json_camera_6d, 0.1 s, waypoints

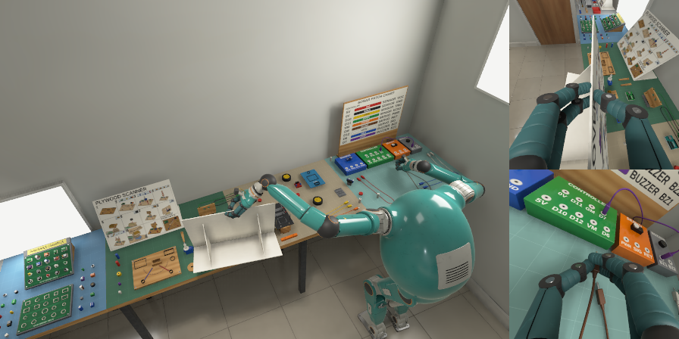R 919 -38 2093, -18 -10 98, 70 -71 6, 0, tips 0 -8 144, 12 0 143, -12 13 148. L -114 191 1455, -73 58 37, -15 -65 74, 0, tips 0 6 144, 12 -10 145, -12 -5 146. Base. Camera 2305, -8 -75 -66
{"right": {"position": [0.919, -0.038, 2.093], "rotation": [-0.689, -0.697, -0.197, 0.702, -0.710, 0.058], "gripper": 0.000, "thumb": [0.000, -0.008, 0.144], "index": [0.012, 0.000, 0.143], "middle": [-0.012, 0.013, 0.148]}, "left": {"position": [-0.114, 0.191, 1.455], "rotation": [-0.671, -0.480, -0.565, -0.154, -0.655, 0.740], "gripper": 0.000, "thumb": [0.000, 0.006, 0.144], "index": [0.012, -0.010, 0.145], "middle": [-0.012, -0.005, 0.146]}, "base": [0.000, 0.000, 0.000]}

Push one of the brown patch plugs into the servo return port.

{"right": {"position": [0.935, -0.067, 2.077], "rotation": [-0.894, -0.437, -0.097, 0.433, -0.899, 0.062], "gripper": 0.000, "thumb": [0.000, 0.008, 0.136], "index": [0.012, -0.007, 0.140], "middle": [-0.012, -0.009, 0.138]}, "left": {"position": [-0.113, 0.190, 1.454], "rotation": [-0.672, -0.487, -0.558, -0.152, -0.647, 0.747], "gripper": 0.001, "thumb": [0.000, -0.020, 0.127], "index": [0.012, 0.010, 0.135], "middle": [-0.012, 0.025, 0.126]}, "base": [0.000, 0.000, 0.000]}
